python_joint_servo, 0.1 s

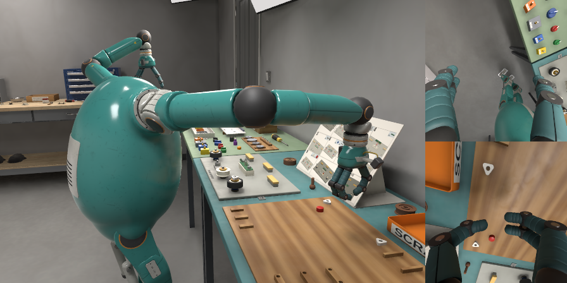R joints 50 95 -49 80 -80 82 1, 404 -583 99, 1 1 -100, -100 3 -1, 25, tips 0 -22 130, 12 21 130, -12 21 131. L joints 103 124 -68 101 -68 114 -44, 249 542 348, 5 2 -100, 65 -76 2, 126, tips 0 75 145, 12 -74 147, -12 -74 147. Torso joints 483. Base. Camera -327 -1130 469, 48 85 -24, 87 -50 -2
right.servo_j([0.873, 1.664, -0.853, 1.393, -1.397, 1.439, 0.012])
right.gripper.move(0.025)
right.move_thumb(0.000, -0.022, 0.130)
right.move_index(0.012, 0.021, 0.130)
right.move_middle(-0.012, 0.021, 0.131)
left.servo_j([1.795, 2.162, -1.184, 1.767, -1.192, 1.982, -0.769])
left.gripper.move(0.126)
left.move_thumb(0.000, 0.075, 0.145)
left.move_index(0.012, -0.074, 0.147)
left.move_middle(-0.012, -0.074, 0.147)
torso.move(0.483)
base.move(0.000, 0.000, 0.000)

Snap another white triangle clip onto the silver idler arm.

right.servo_j([0.919, 1.566, -0.865, 1.099, -1.452, 1.493, -0.366])
right.gripper.move(0.026)
left.servo_j([1.794, 2.160, -1.184, 1.767, -1.192, 1.982, -0.769])
